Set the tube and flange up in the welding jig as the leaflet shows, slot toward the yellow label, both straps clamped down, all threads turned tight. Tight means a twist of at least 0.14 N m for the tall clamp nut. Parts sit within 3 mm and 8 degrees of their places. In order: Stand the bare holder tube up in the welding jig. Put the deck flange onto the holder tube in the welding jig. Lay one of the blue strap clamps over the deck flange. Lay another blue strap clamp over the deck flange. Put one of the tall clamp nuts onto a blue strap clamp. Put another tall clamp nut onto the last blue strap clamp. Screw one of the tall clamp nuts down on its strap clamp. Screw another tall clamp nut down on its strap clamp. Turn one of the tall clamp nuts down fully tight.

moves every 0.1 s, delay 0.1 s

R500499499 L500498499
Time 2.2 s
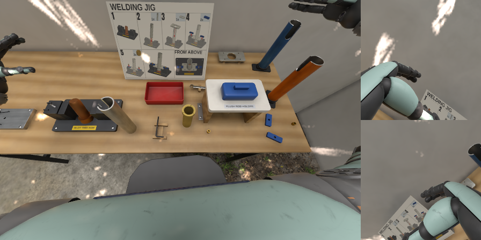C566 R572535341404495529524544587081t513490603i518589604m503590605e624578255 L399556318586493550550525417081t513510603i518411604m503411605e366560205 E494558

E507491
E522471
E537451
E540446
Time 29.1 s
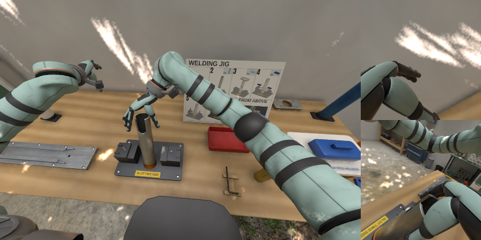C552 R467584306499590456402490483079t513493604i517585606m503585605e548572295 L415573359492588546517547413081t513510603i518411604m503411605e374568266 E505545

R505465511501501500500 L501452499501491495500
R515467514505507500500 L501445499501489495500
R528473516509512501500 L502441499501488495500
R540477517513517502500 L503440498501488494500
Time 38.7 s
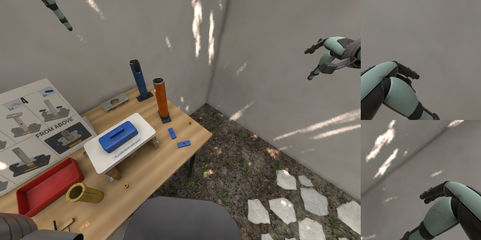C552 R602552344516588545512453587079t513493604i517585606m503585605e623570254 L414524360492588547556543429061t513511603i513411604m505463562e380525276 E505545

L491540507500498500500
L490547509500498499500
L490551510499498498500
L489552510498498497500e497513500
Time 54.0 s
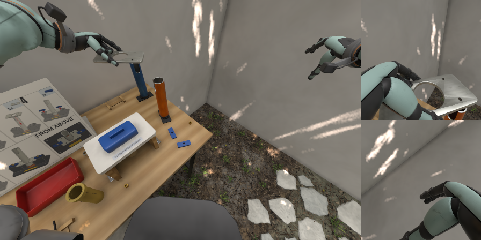C552 R602552343516588545512453587079t513493604i517585606m503585605e624570254 L447548351572570504506500400048t512502605i512421606m505462553e373540270 E505545

L503494498
hold
hold
hold
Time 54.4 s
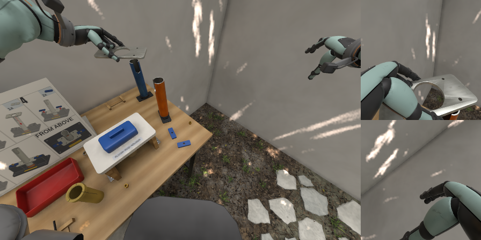C552 R602552343516588545512453587079t513493604i517585606m503585605e624570254 L449545351572569502503500400048t512502605i512421606m505462553e374540272 E505545

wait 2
B497502506
B490507515
B483512526
B477517536
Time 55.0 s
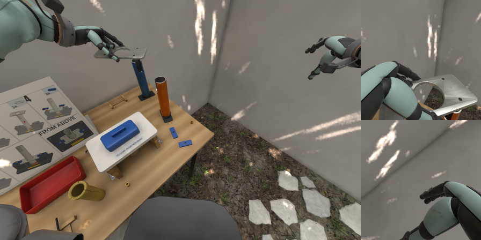C553 R602553343515588545512453588079t513493604i517585606m503585605e622570252 L449545351572569502503500400048t512502605i512421606m505462553e372540270 E505545

B471521546
B465524554
B460527561
B456529568
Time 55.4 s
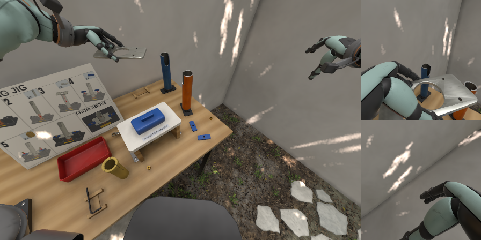C552 R602552343516588545512453587079t513493604i517585606m503585605e624570253 L449545350572569502503500400048t512502605i512421606m505462553e374540270 E505545

B453531573
B451532575
B450533577
B450533577
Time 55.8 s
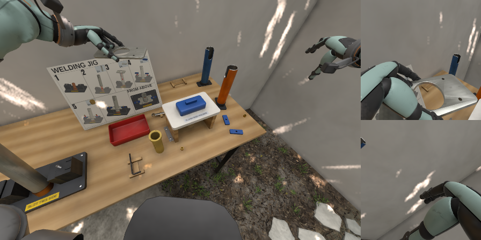C552 R602552343516588545512453587079t513493604i517585606m503585605e624570253 L449545350572569502503500400048t512502605i512421606m505462553e374540270 E505545

B450533576
B452531573
L502498498 B456529568
B460527562
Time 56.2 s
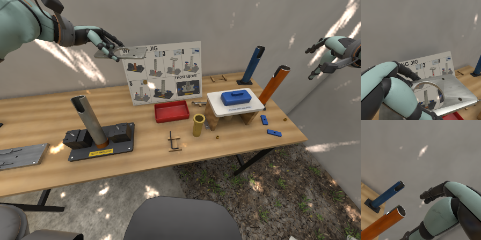C552 R602552343516588545512453587079t513493604i517585606m503585605e622570255 L449545351573569502503500400048t512502605i512421606m505462553e372540266 E505545

B465524554
B471520546
B477516536
B484512526
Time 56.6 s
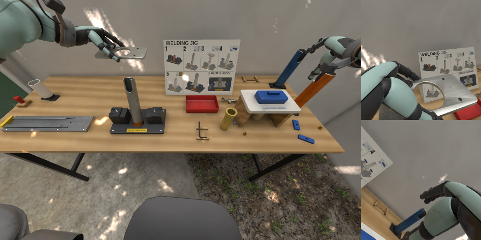C552 R602552344516588545512453587079t513493604i517585606m503585605e625570254 L450545351573569502503500400048t512502605i512421606m505462553e375540273 E505545

B490507515
hold
hold
hold
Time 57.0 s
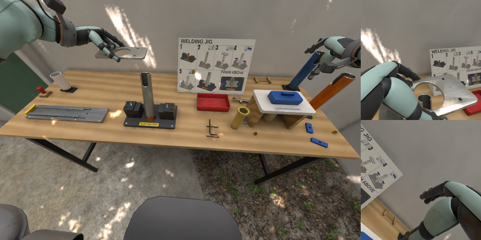C552 R602552344516588545512453587079t513493604i517585606m503585605e625570255 L450545352573569502503500400048t512502605i512421606m505462553e375540273 E505545

hold
hold
hold
hold
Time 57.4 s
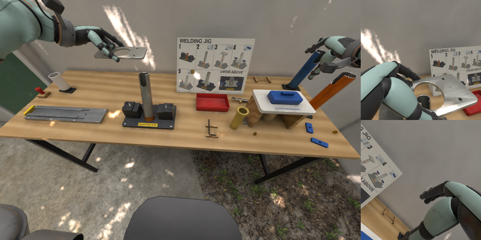C552 R602552343516588545512453587079t513493604i517585606m503585605e623570253 L449545351572569502503500400048t512502605i512421606m505462553e374540271 E505545

hold
L501508499497501500500
L500519498494502499500
L499528498491503499500
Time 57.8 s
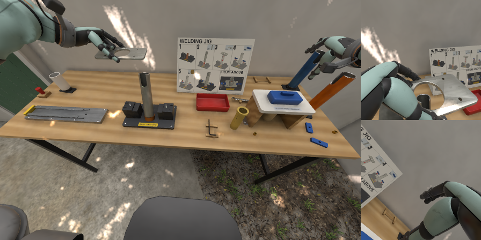C552 R602552343516588545512453587079t513493604i517585606m503585605e624570254 L449547351572569500502498400048t512502605i512421606m505462553e374541272 E505545

L499535498489504499500
L500536498489504499500
L500532498490503499500
L500523498493502499500
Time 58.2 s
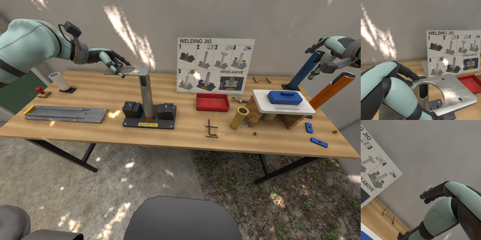C552 R602552343516588545512453587079t513493604i517585606m503585605e624570254 L449562350573567486496483402048t512502605i512421606m505462553e375546273 E505545

L500514498495501500500
L500506498
hold
hold
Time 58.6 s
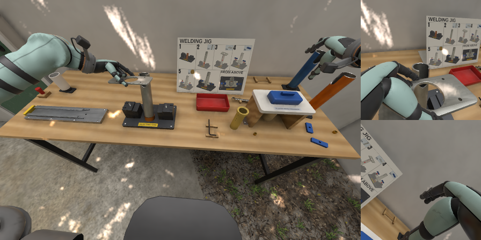C552 R602552343516588545512453587079t513493604i517585606m503585605e624570253 L449570349573565479494475403048t512502605i512421606m505462553e375549274 E505545

hold
hold
L503498509
L506498519
L507499525
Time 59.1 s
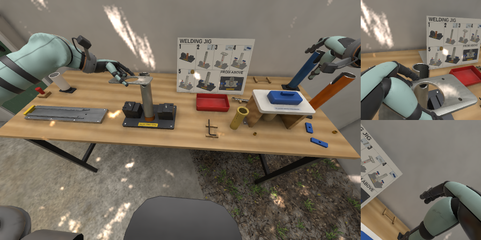C552 R602552343516588545512453587079t513493604i517585606m503585605e624570254 L450570351573565479494475403048t512502605i512421606m505462553e376550276 E505545

L508499527500500500500
L509498528
L508498528
L507500523501500500500
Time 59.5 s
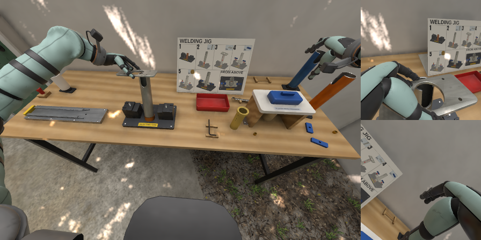C552 R602552343516588545512453587079t513493604i517585606m503585605e624570253 L453570363573564478494474404048t512502605i512421606m505462553e385553286 E505545

L506503517
L503506509
L501506501
L500503498
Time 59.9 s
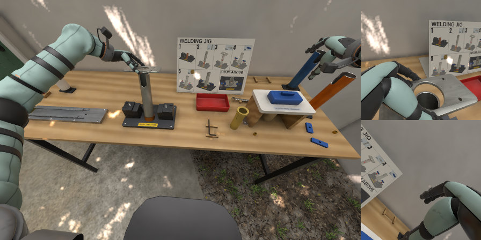C552 R602552343516588545512453587079t513493604i517585606m503585605e624570253 L456572372573565478493475404048t512502605i512421606m505462553e391555292 E505545

L499500498
hold
hold
hold
hold
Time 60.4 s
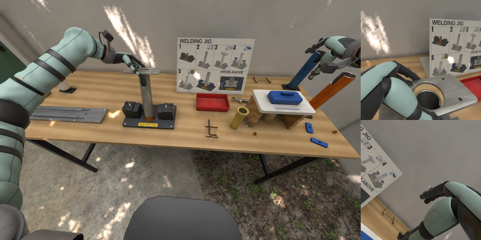C552 R602552343516588545512453587079t513493604i517585606m503585605e624570253 L456573372573565478494475403048t512502605i512421606m505462553e391556292 E505545

L499498498
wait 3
L499499498
L499501497
L500503497
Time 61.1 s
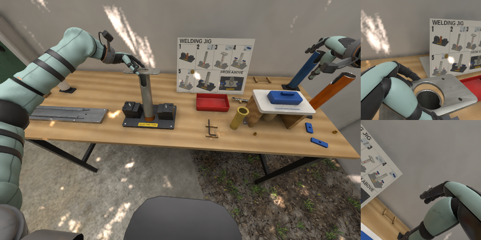C552 R602552343516588545512453587079t513493604i517585606m503585605e624570253 L455574371573565478494475403048t512502605i512421606m505462553e391556292 E505545

L500504497
L500503497
L500503497
L499503496
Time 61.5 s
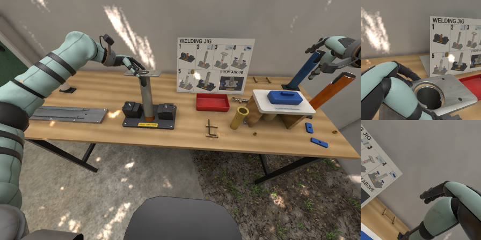C552 R602552343516588545512453587079t513493604i517585606m503585605e624570253 L456576370573565479494475403048t512502605i512421606m505462553e390557291 E505545

L499503496
L500503497499500500500
L500502498
hold
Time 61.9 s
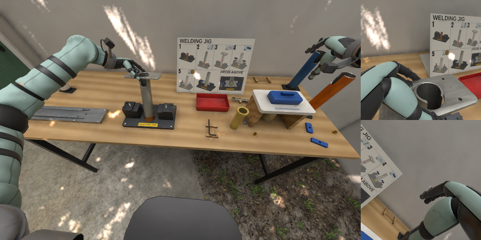C552 R602552343516588545512453587079t513493604i517585606m503585605e624570253 L455578370573565478494474404048t512502605i512421606m505462553e390558290 E505545

hold
L499507494502500500500
L499518490504500500500
L498527488507500500500
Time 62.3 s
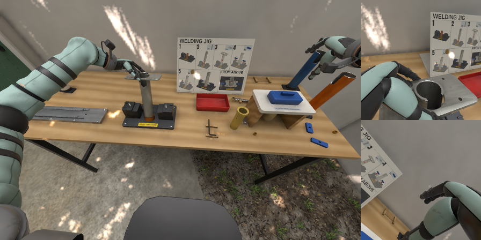C552 R602552343516588545512453587079t513493604i517585606m503585605e624570253 L455580369573565479494475403048t512502605i512421606m505462553e389559289 E505545

L498533486509500500500
L499536484510500499500
L499537484510500499500
L499533485510500499500
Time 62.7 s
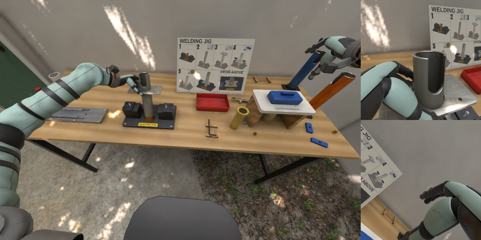C552 R602552343516588545512453587079t513493604i517585606m503585605e624570253 L455595364573567487494488401048t512502605i512421606m505462553e384568282 E505545

L499528487509500499500
L499521490505500499500
L499514493502500500500
L500509495501500500500
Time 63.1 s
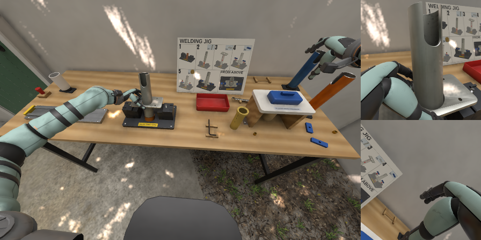C552 R602552343516588545512453587079t513493604i517585606m503585605e624570254 L454608359574567495494500400048t512502605i512421606m505462553e381577275 E505545

L500508495
L500508496
L500506496
L499503497
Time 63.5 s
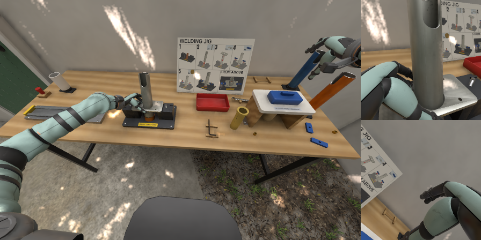C552 R602552343516588545512453587079t513493604i517585606m503585605e624570254 L454613357574567496494501400048t512502605i512421606m505462553e381579273 E505545

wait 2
Lt500489501i500510501
Lt500496501i500503501
Lt500501500i500499500
Lt500501500i500499500
L500499499t500502500i500499500
Lt500502500i500498500
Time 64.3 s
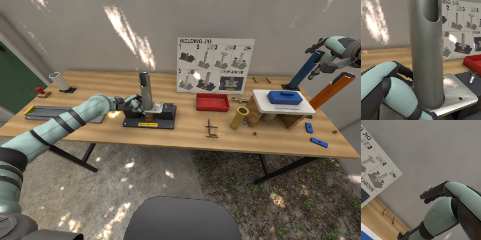C552 R602552343516588545512453587079t513493604i517585606m503585605e624570254 L454614357574567496494501400053t513505605i512418605m505462553e381580273 E505545

Lt500505499i500495499m500500501
Lt500505499i500494499m500501504
Lm500502506
Lm500501508
R501499498t500503500m500497500 L499497499m500500507
R508505494500502500500t500509500i500494500m500492500 L495490499m500499506
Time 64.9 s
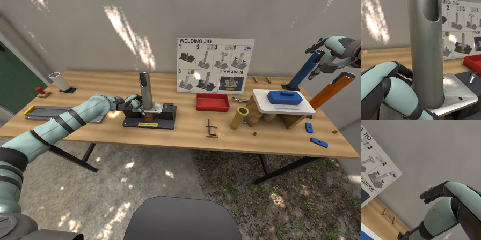C552 R602552343516588545512453587079t513493604i517585606m503585605e624570253 L454614357574567496494501400059t512510603i512413605m505464560e381579273 E505545

R516512489500503500500t500512500i500490500m500488500 L491481499m500499504
R525520483499505499500t500511500i500491499m500488500 L489474499501500501500m500499501
R532526479499506499500t500511500i500491499m500488500 L487471499503499504500m500500499
R537531477499507501500t500505500i500490500m500495500 L486472499506497510500
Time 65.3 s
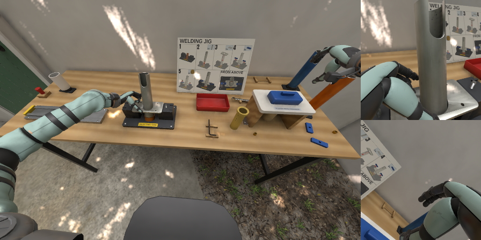C552 R609558339518588544516453587058t513504605i517576606m503574605e626573246 L451608357574568496494501400060t512510603i512413605m505463564e379575272 E505545

R539534477498507503500t500505500i500495500m500495500e499523467 L487474498509495516500
R539536477497507505500t500504500i500495500m500497500e496523469 L488474498511494519500
R539538477496507507500m500497500e494520470 L488474498512493521500
R539538477495506510500t500504500i500496500e494517473 L488474498512493522500
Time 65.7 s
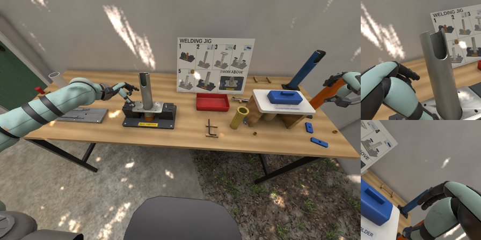C552 R628575328517590539528457586042t513512605i517567605m503566605e625585227 L443595357554583513500516401060t513510603i513413605m505464563e373562270 E505545

R538539478495506513500t500501500i500499500 L488474498512493522500
R537541479495505515500t500506499i500496499m500497499 L488475498512493522500
R536541480495505517500t500499500i501500500m500499500 L488476498512493521500
R535542480494504520500t500499500 L490480498511494518500
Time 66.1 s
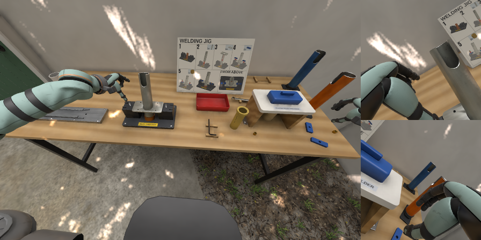C552 R642591320503595532541469586037t513515605i517564605m503565605e623589219 L438586357525591532502532405060t513510603i513413605m505464563e373558270 E505545

R534541480494504521500m500501500e498503499 L492484498508495514500
R531536482495504518500i500501500e498503505 L494488498506496510500
R525530486496503515500 L496492499504498507500
R517522489497502511500 L497496499502499504500
